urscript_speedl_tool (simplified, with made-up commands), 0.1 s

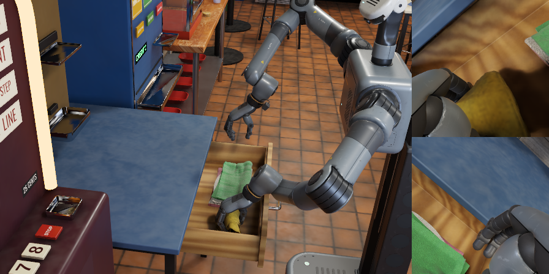R 160 897 1648, 12 99 -1, -99 12 9, 38, tips 17 19 123, 26 74 125, 6 74 124, -15 74 121. L 123 1051 1309, 4 100 -2, 100 -5 -3, 26, tips 17 -27 123, 26 -69 125, 6 -70 125, -14 -65 121. Base. Camera 1705, 2 48 88, 100 -3 0

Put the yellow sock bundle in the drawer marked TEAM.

right: speedl(in_tool([0.000, 0.000, 0.000, 0.00, 0.00, 0.00]), a=5)
right: rq_move(154)
right: set_thumb([0.000, 0.000, 0.000])
right: set_index([0.000, 0.000, 0.000])
right: set_middle([0.000, 0.000, 0.000])
right: set_ring([0.000, 0.000, 0.000])
left: speedl(in_tool([0.000, 0.000, 0.000, -0.05, 0.00, 0.00]), a=5)
left: rq_move(185)
left: set_thumb([0.000, 0.024, 0.006])
left: set_index([0.000, -0.023, 0.004])
left: set_middle([0.000, -0.013, 0.000])
left: set_ring([0.001, -0.018, 0.005])
set_base([0.000, 0.000, 0.00])
